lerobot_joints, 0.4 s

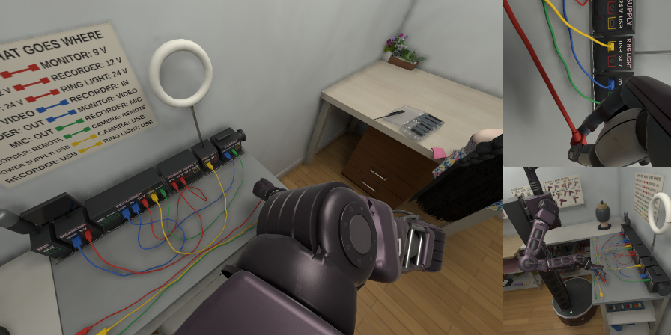R joints -51 31 16 123 -20 -42 18, 234 -419 75, 6 -64 -77, 100 6 3, 2, tips 11 29 105, 14 50 106, 5 37 54, -8 34 49, -18 34 44. Torso joints 734. Base. Head -59 52. Camera 86 -67 698, 31 -53 -79, -86 -51 0
{"j1.pos": -51.3, "j2.pos": 30.6, "j3.pos": 15.7, "j4.pos": 122.8, "j5.pos": -19.7, "j6.pos": -41.9, "j7.pos": 18.1, "grip.pos": 3, "thumb_x.pos": 11.3, "thumb_y.pos": 28.8, "thumb_z.pos": 105.1, "index_x.pos": 13.6, "index_y.pos": 49.6, "index_z.pos": 106.1, "middle_x.pos": 5.5, "middle_y.pos": 37.4, "middle_z.pos": 54.4, "ring_x.pos": -8.4, "ring_y.pos": 33.8, "ring_z.pos": 49.3, "little_x.pos": -17.6, "little_y.pos": 33.5, "little_z.pos": 44.4, "t1.pos": 734.1, "forward.pos": 0.0, "left.pos": 0.0, "turn_left.pos": 0.0, "pan.pos": -59.5, "tilt.pos": 52.0}

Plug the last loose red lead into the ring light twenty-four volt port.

{"j1.pos": -58.9, "j2.pos": 45.0, "j3.pos": 19.1, "j4.pos": 125.0, "j5.pos": -11.5, "j6.pos": -31.4, "j7.pos": 15.9, "grip.pos": 0, "thumb_x.pos": 13.4, "thumb_y.pos": 38.0, "thumb_z.pos": 103.0, "index_x.pos": 15.0, "index_y.pos": 39.7, "index_z.pos": 103.2, "middle_x.pos": 5.5, "middle_y.pos": 37.5, "middle_z.pos": 53.4, "ring_x.pos": -8.4, "ring_y.pos": 34.8, "ring_z.pos": 48.3, "little_x.pos": -17.8, "little_y.pos": 34.8, "little_z.pos": 43.4, "t1.pos": 733.8, "forward.pos": 0.0, "left.pos": 0.0, "turn_left.pos": 0.0, "pan.pos": -59.4, "tilt.pos": 52.0}
